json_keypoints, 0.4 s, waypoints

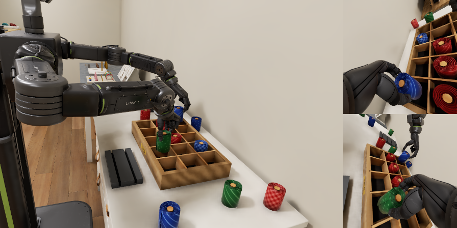R 470 -352 129, 0 0 -100, 70 72 0, 46, tips 13 9 105, 21 68 105, 5 68 105, -9 36 47, -18 35 42. L 627 -106 128, 0 0 -100, -72 70 0, 46, tips 13 -10 104, 20 -69 105, 5 -67 105, -9 -36 47, -18 -35 43. Base. Camera 206 -1014 488, 36 86 -36, 93 -36 9
{"right": {"points": [469.1, -352.3, 249.4, 446.8, -375.7, 129.2, 492.5, -328.5, 129.5], "thumb": [12.7, 9.5, 104.7], "index": [20.5, 68.0, 105.3], "middle": [5.0, 67.5, 105.2], "ring": [-8.9, 35.9, 46.8], "little": [-18.4, 35.1, 42.4]}, "left": {"points": [627.2, -106.4, 248.1, 603.7, -83.4, 128.1, 650.6, -129.3, 128.0], "thumb": [13.2, -9.9, 104.4], "index": [20.3, -68.8, 105.0], "middle": [5.2, -67.5, 105.1], "ring": [-8.7, -35.9, 47.2], "little": [-18.2, -34.9, 42.9]}, "base": [0.0, 0.0, 0.000]}

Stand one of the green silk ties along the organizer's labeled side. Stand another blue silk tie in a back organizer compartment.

{"right": {"points": [469.0, -352.4, 219.4, 451.8, -370.5, 99.3, 487.4, -333.7, 99.5], "thumb": [14.8, 37.7, 98.6], "index": [17.5, 52.0, 103.3], "middle": [6.0, 54.5, 102.2], "ring": [-9.1, 36.1, 46.5], "little": [-18.0, 35.0, 42.4]}, "left": {"points": [626.8, -106.6, 218.1, 609.0, -88.6, 98.0, 645.3, -124.1, 98.1], "thumb": [15.0, -38.3, 98.3], "index": [18.9, -54.6, 103.0], "middle": [5.0, -52.4, 101.1], "ring": [-8.8, -36.2, 47.1], "little": [-17.8, -34.4, 43.6]}, "base": [-0.1, 0.1, 0.000]}
